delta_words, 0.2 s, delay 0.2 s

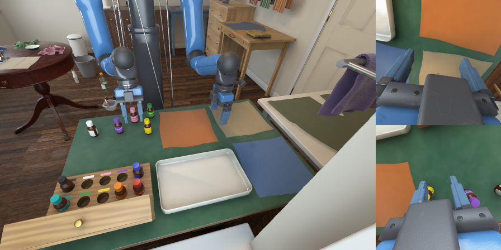R -200 444 522, 8 94 -34, -97 -1 -24, 46. L 146 457 580, 0 100 0, -25 0 97, 94. Base. Camera 569, 2 67 74, 100 -3 0

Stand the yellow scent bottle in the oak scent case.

R right 33 down 15 away 47 tipaway 0 B500500500
